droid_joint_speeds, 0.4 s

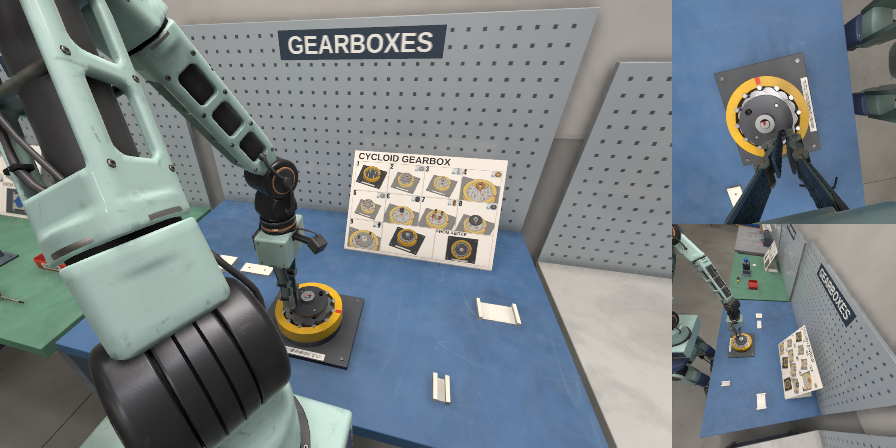R joints -62 31 -50 136 47 33 59, 342 92 101, -1 0 -100, -100 -6 1, 8. Torso joints 441. Base. Camera -72 -148 584, 80 25 -54, 28 -96 -3

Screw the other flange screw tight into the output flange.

[0.38, -0.22, 0.44, 0.04, -0.41, -0.21, -1.59, 0.84, 0.000, 0.000, 0.000, 0.000]
